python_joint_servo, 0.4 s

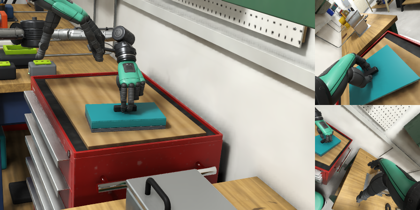R joints 129 78 -69 127 101 -105 51, 325 -261 317, 0 0 -100, 100 0 0, 96, tips 15 -12 123, 21 106 124, 4 106 125, -13 107 122, -28 104 102. L joints 86 37 -76 81 110 -71 -50, 530 69 63, 2 -2 -100, -1 100 -2, 10, tips 14 -33 123, 23 -58 125, 6 -59 125, -10 -43 56, -22 -42 51. Torso joints 286. Base. Camera 223 -1207 570, 29 89 -35, 96 -28 8
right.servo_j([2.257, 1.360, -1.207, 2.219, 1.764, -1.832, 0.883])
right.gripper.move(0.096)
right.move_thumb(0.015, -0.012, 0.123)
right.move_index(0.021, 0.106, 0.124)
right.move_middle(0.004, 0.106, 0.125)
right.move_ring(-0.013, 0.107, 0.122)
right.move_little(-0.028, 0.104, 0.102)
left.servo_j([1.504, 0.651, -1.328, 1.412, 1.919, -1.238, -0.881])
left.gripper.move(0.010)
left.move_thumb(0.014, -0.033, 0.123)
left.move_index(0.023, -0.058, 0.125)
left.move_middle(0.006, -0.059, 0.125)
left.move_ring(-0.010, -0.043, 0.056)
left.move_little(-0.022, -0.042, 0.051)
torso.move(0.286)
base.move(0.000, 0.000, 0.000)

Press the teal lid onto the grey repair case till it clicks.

right.servo_j([2.260, 1.357, -1.205, 2.217, 1.766, -1.835, 0.884])
left.servo_j([1.527, 0.653, -1.341, 1.414, 1.933, -1.252, -0.871])
left.gripper.move(0.000)
left.move_thumb(0.018, -0.054, 0.116)
left.move_index(0.021, -0.048, 0.121)
left.move_middle(0.006, -0.049, 0.121)
left.move_ring(-0.011, -0.042, 0.056)
